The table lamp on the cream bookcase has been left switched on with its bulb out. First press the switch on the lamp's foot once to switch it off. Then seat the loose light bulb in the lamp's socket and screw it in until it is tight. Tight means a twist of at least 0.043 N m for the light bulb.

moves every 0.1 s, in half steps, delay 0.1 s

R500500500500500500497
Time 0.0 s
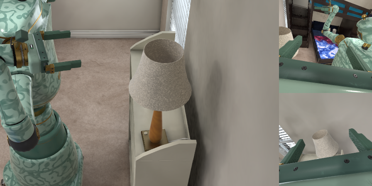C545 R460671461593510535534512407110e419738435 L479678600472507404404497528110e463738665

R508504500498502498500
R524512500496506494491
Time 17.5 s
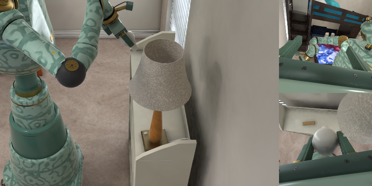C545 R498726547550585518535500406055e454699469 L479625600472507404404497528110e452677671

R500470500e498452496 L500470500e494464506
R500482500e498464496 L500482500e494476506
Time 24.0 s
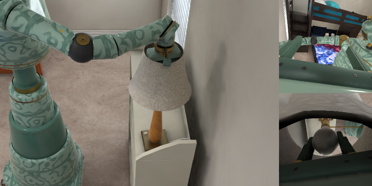C545 R528744513501600502400501501055e462688483 L479621600472507404404497528110e451672672

R496506500500614502500
R496506500500614502500
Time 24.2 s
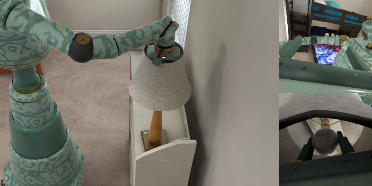C545 R529744513501600502405500531055e462688483 L479621600472507404404497528110e451672672

R496506500500614502500e502490496
R496508500500614502500
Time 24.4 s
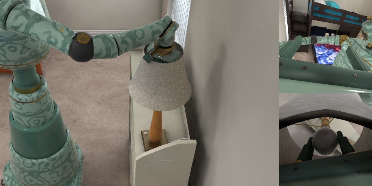C545 R529745513501600501432500574055e462687482 L479621600472507404404497528110e452672672

R496508500500614502500
R496508500500614502500
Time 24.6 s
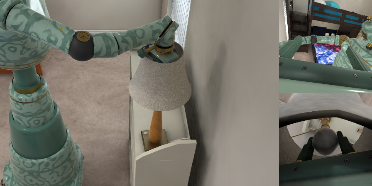C545 R529745513501600501467499594055e463686482 L479620600472507404404497528110e452672672

R496508500500614502500
R494508500502614502500
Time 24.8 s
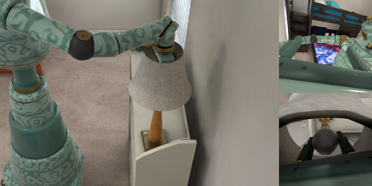C545 R529745513501600501497499600055e463685482 L479620600472507404404497528110e452672672

R494508500502614502500
R496508500500614502500
